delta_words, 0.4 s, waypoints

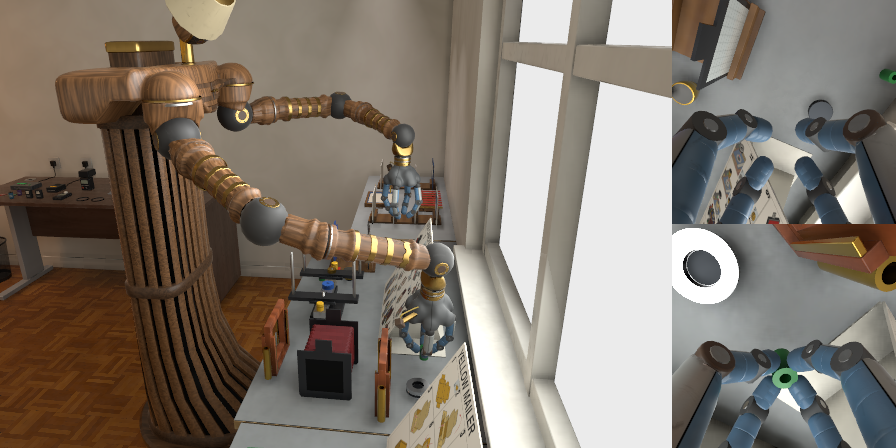R 219 772 1149, -3 98 18, 11 -18 98, 18, tips 0 -19 178, 19 -1 178, 1 19 178, -19 1 177. L 226 597 1754, 0 100 0, 46 1 89, 38, tips 0 29 179, 29 0 179, 0 -29 179, -29 0 179. Base. Camera 835, -1 34 94, 100 2 0

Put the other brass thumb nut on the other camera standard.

R left 2 down 1 near 24 tipnear 2 ccw 14 close 15t500509495i485503492m498486492r514498493 L right 0 open 1t500500500i500500500m500500500r500500500 B500500500
